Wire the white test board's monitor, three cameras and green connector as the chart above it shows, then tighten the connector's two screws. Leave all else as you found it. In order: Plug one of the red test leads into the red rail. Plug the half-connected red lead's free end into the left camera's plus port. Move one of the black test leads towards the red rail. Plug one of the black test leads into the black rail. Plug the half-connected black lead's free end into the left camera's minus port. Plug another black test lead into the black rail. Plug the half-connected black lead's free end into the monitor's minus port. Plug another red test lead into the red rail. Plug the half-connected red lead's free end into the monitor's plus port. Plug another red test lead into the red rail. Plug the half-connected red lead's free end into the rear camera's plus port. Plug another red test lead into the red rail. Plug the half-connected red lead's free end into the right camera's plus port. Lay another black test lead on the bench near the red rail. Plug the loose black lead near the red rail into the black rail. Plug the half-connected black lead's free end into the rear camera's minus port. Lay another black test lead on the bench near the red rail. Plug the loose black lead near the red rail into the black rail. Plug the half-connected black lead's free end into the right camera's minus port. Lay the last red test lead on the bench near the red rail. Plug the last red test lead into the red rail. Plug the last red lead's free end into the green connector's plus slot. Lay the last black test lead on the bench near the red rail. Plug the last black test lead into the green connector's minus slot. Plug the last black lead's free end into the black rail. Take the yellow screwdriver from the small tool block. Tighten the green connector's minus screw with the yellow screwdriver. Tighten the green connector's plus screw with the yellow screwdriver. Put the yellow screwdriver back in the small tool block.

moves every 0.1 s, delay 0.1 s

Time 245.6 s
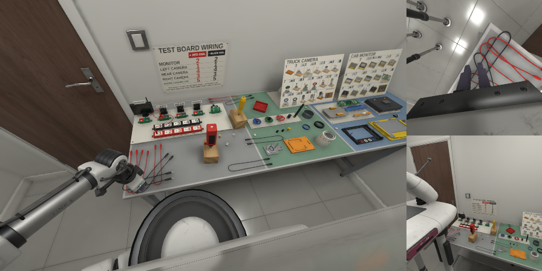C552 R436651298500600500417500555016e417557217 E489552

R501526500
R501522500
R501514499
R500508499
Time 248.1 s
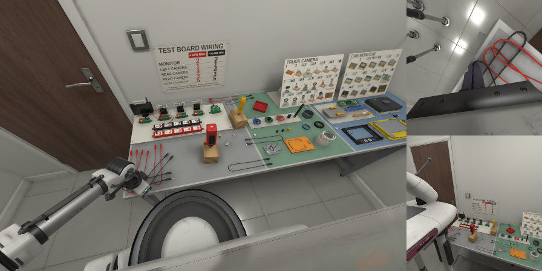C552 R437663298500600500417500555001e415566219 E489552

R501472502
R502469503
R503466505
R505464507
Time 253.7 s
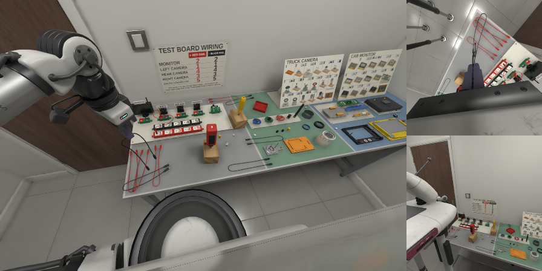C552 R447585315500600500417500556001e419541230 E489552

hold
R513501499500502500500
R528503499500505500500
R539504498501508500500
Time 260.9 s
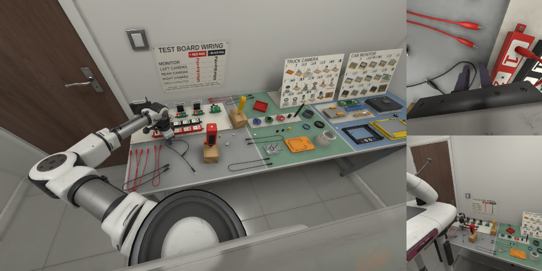C552 R454662364500600500439500580022e416584285 E489552

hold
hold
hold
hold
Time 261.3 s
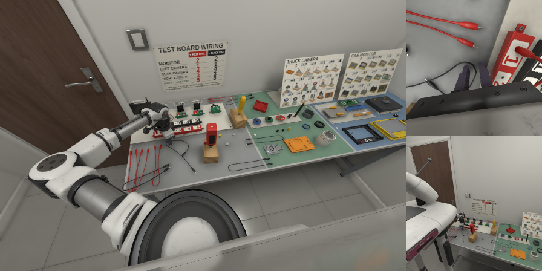C552 R454662364500600500439500580022e416584285 E489552

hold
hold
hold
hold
R500487500
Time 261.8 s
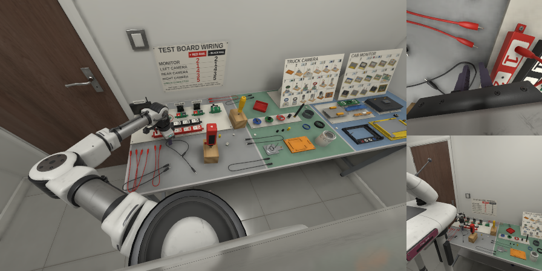C552 R454662364500600500439500580022e416584285 E489552

R500473500e498485497
R500461499500499500500e498475498
R502456497499496502500
R508467490495487505500
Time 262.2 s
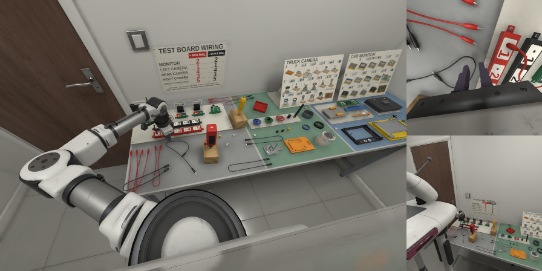C552 R454652364500600500439500579022e416578284 E489552

R514483484492478507500
R517494481490475508500e509487518
R517497480488475508500e511490521
R516498480488474507500e510492518
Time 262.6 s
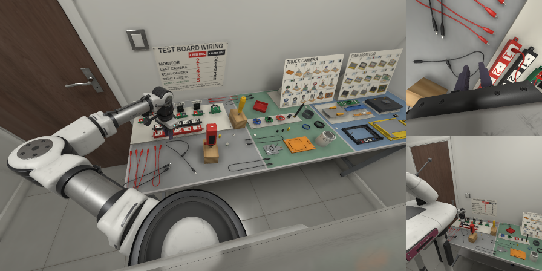C552 R459643358492599489420500559022e418570289 E489552

R517499480487474506500
R517499480487475504500
R517500480487475503500
R517501480486474502500
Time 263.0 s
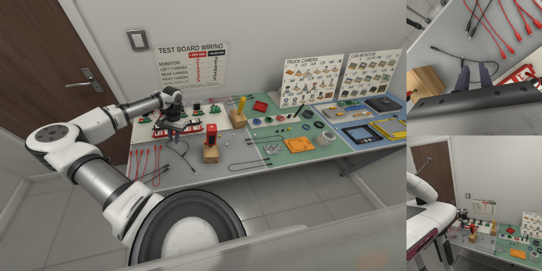C552 R467642349492594467403500525022e422569296 E489552

R518503480486474500500e502507504
R517505480487474499500
R517505481487475498500
R517506481487475496500
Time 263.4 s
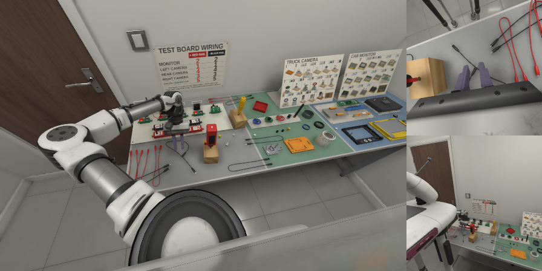C552 R475643340510584446402500481022e422574296 E489552

R517506481487475495500
R516506482489476494500e491515483
R515508484491479494500
R510512489493485496500
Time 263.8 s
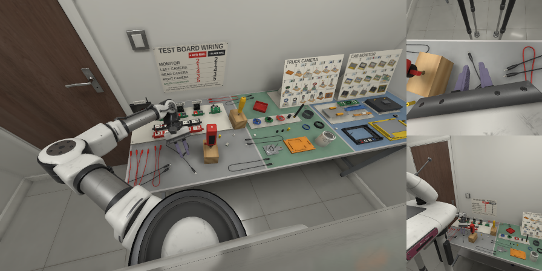C552 R482646332534573441413500450022e419580291 E489552

R506515494496492497500
R503510498499496498500
hold
R499500500500500500500
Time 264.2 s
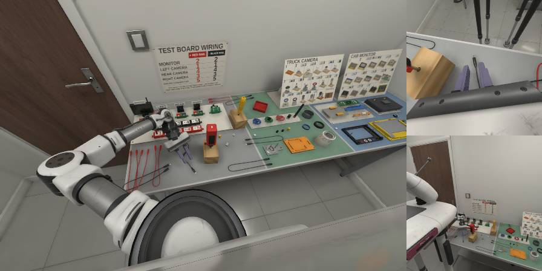C552 R485651329547567442422500437022e417586287 E489552

hold
R501501499
R505504494
R509508489
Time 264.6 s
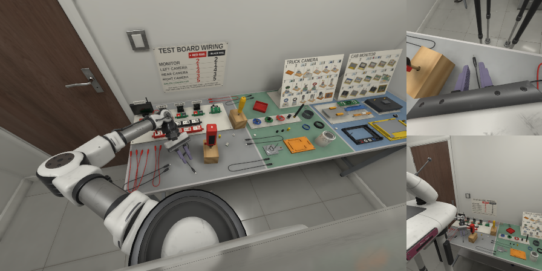C552 R485651329547567442422500437022e417586287 E489552

R512513486
R513516486
R509516490e500507498
R504514494e500504499
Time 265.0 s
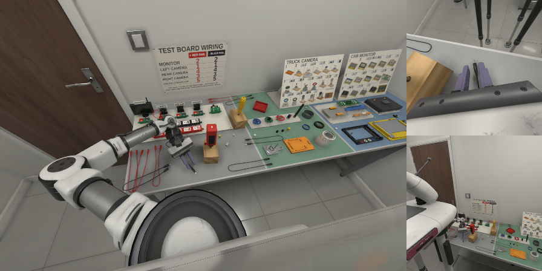C552 R490656324547567442422500437022e417589285 E489552

R501510498
R501506500
R500505500
R500504500
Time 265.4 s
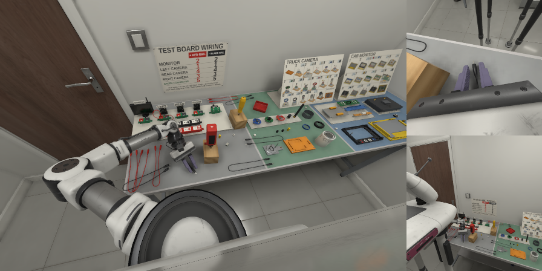C552 R491661322547567442422500437022e417591285 E489552

R500502500
hold
hold
R500501500500500500478
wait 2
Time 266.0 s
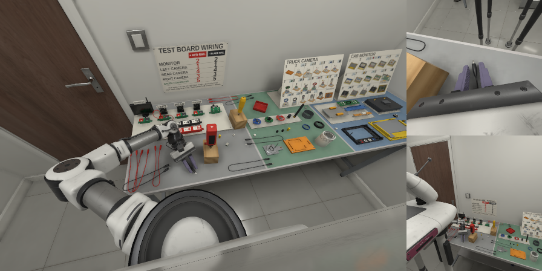C552 R491661322547567442422500437022e417591285 E489552

hold
hold
hold
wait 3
R500488501501500500500
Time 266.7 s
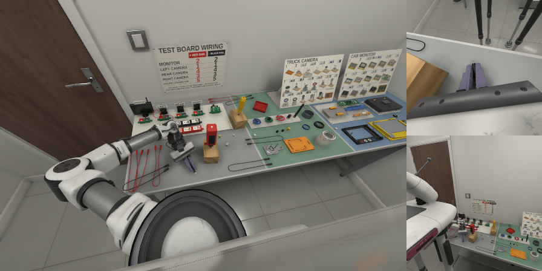C552 R491661322547567442422500437008e417591285 E489552

R500474501502500501500
R500461500505499504500
R498454503509499507500
R487456514514500511500e495452491
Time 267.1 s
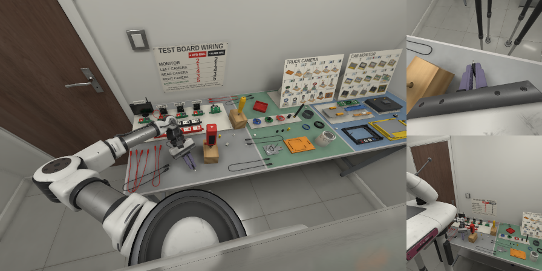C552 R491651322545570445423500437008e416585283 E489552

R476464527518500515500e499451494
R469474538520499516500e503458497
R464482543520499516500e504467497
R461485545520499517500e504471497
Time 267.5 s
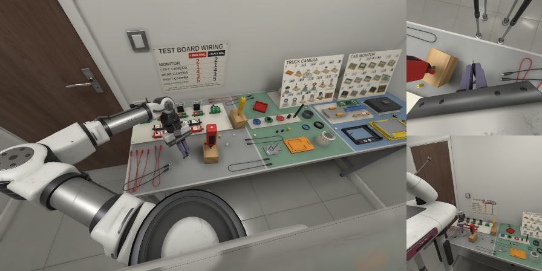C552 R482636333528590466423500436008e415566280 E489552

R461487545520499517500e505475499
R461490545520500517500e505478499
R460493546521500517500e505483500
R460498546521499517500e504489502
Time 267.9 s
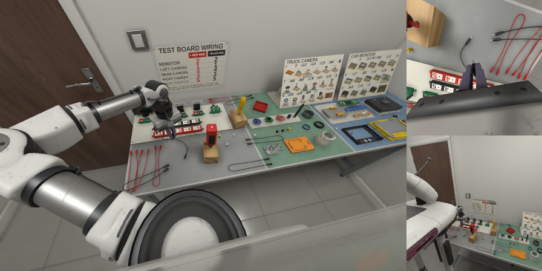C552 R465630352505600494423500436008e417554279 E489552

R461502546521499517500e503495504
R461504546520500518500e503498507
R461505546520500518500e503502509
R462509544521500518500e502507510
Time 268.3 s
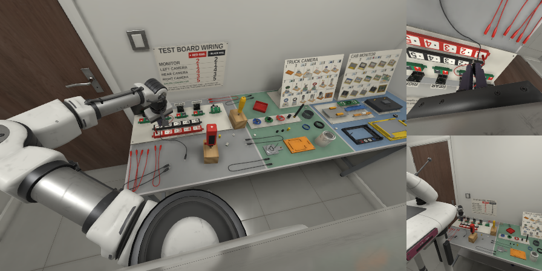C552 R448629372479595524424500435008e419551281 E489552

R466515539520500517500e501515512
R480526524515500512500e499524512
R494537509509500507500e498527510
R500535501
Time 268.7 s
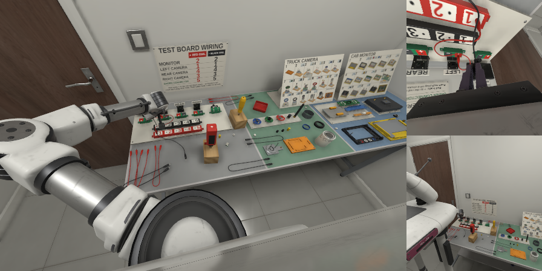C552 R434636388459578547425500434008e419557286 E489552

R501527499501500501500
R500515499
hold
hold
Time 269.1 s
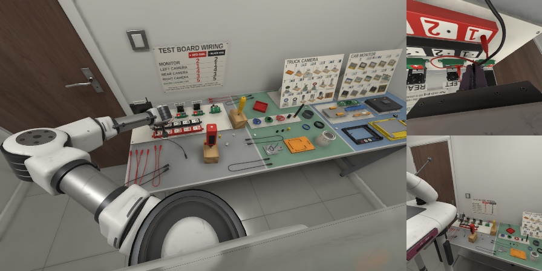C552 R434647389456574550425500434008e419565288 E489552

hold
hold
R500504499
R500508499
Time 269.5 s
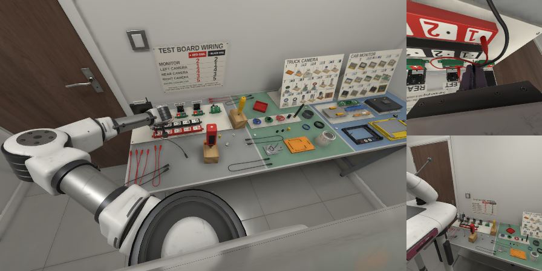C552 R434647389456575550425500434008e418565288 E489552

R500508500
R500506500
R500504500
R500504500e501500502
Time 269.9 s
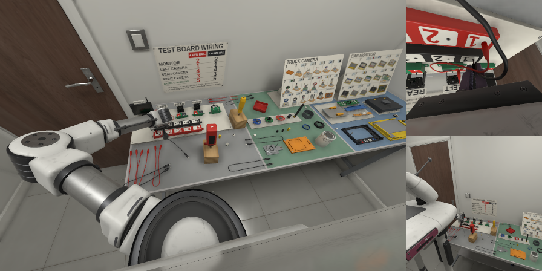C552 R434650388456575550425500434008e418568289 E489552

hold
R500502500500500500500
hold
hold
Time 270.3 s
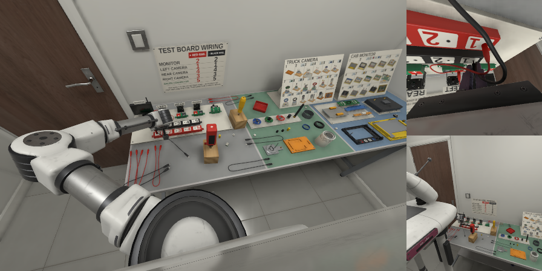C552 R434651389456574551425500434008e419567289 E489552

R500504500
R500505500
R500506500
R500507500
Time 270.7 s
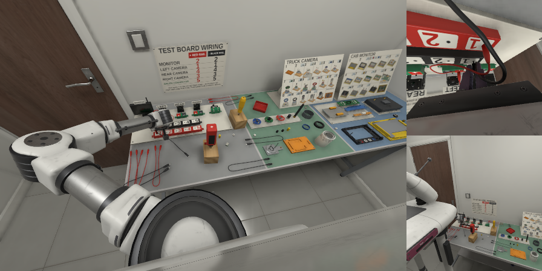C552 R434651389456574551425500434008e418568289 E489552

R500508500
R500509500
R500510500
R500511500
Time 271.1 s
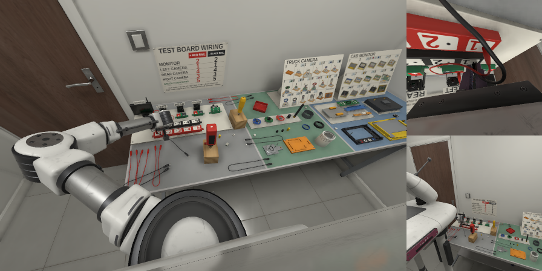C552 R434652389455573551425500434008e418569290 E489552

hold
hold
R500506500
R500502500
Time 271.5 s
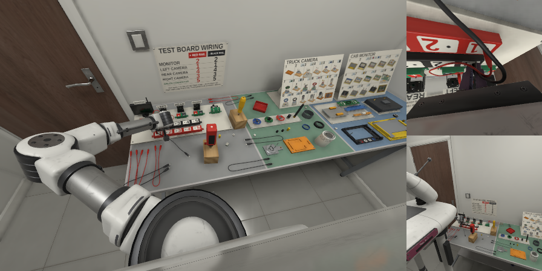C552 R434653389455573551425500434008e418570290 E489552

R500499500
R500498500
hold
hold
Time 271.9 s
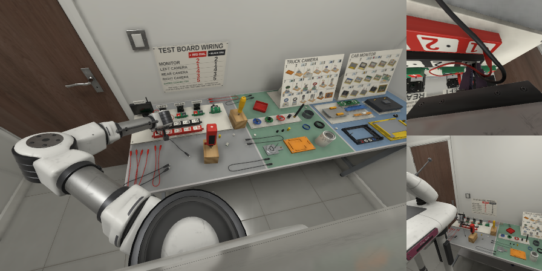C552 R434653388456574550425500434008e418569289 E489552

R500498500500500500511
R500499500
hold
hold
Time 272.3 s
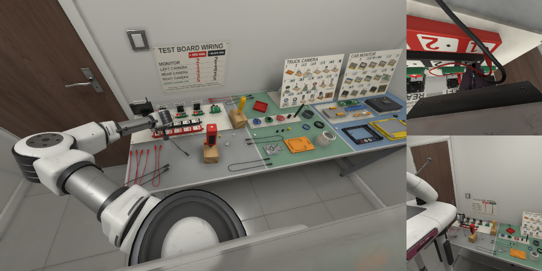C552 R434653388456575550425500434008e418569289 E489552

hold
hold
hold
hold
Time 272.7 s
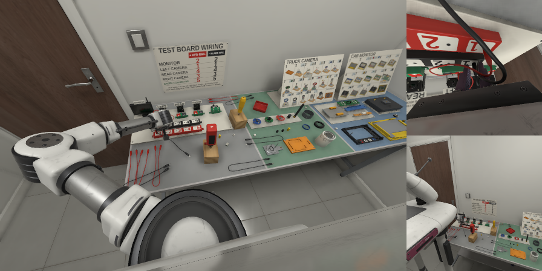C552 R434652389456575550425500434019e418569289 E489552

hold
hold
hold
hold
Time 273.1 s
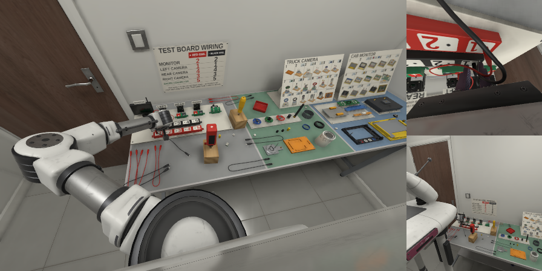C552 R434652389456575550425500434019e418569289 E489552

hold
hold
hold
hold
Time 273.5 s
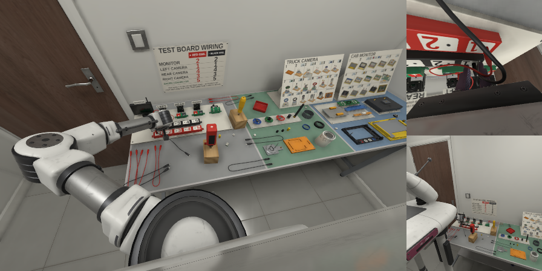C552 R434652389456575550425500434019e418569289 E489552

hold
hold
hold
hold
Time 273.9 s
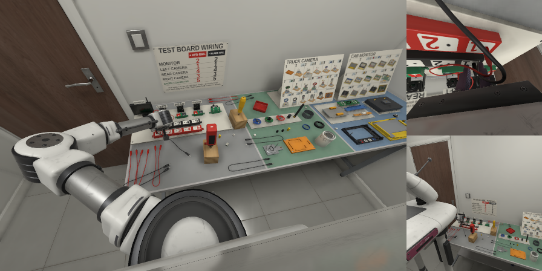C552 R434652389456575550425500434019e418569289 E489552

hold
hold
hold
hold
